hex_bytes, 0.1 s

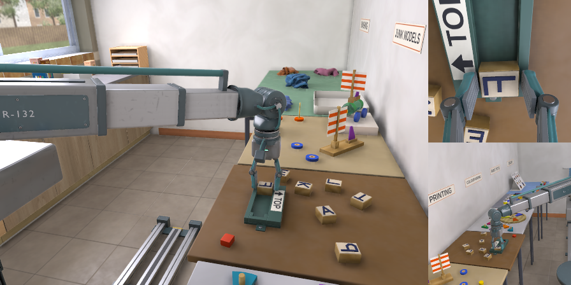R 124 432 783, 0 100 0, -96 0 27, 48. Camera 1152, -1 36 93, 100 4 0

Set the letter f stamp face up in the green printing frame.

800800800800800800743
